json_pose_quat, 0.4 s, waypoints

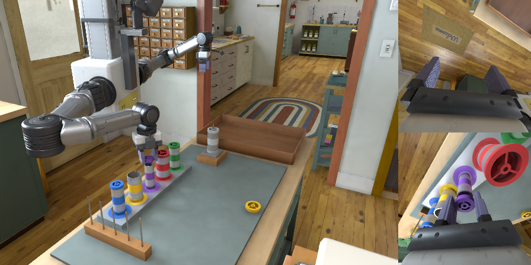R 308 -339 979, 0 0 -100, 78 62 0, 37. L 345 517 1135, 0 0 -100, 0 -100 0, 94. Base. Camera 698 -1266 1513, -19 90 -40, 98 21 0
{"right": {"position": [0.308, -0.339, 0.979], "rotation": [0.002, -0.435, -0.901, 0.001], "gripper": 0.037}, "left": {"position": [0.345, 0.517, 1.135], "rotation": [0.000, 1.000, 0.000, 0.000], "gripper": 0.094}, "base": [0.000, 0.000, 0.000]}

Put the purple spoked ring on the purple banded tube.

{"right": {"position": [0.308, -0.340, 0.964], "rotation": [-0.001, -0.435, -0.901, -0.002], "gripper": 0.032}}
